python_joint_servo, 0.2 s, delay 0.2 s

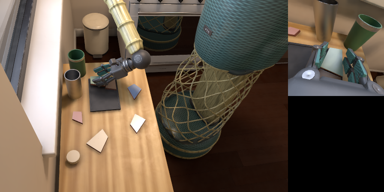R joints 96 26 60 120 34 96 128, 726 -74 57, 75 -34 -56, -41 -91 0, 56. Torso joints 674. Camera 976 651 925, -36 -49 -79, -88 45 12
arm.servo_j([1.675, 0.462, 1.051, 2.096, 0.587, 1.681, 2.229])
arm.gripper.move(0.056)
torso.move(0.674)

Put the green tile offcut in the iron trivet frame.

arm.servo_j([1.662, 0.458, 1.044, 2.087, 0.577, 1.680, 2.238])
arm.gripper.move(0.044)
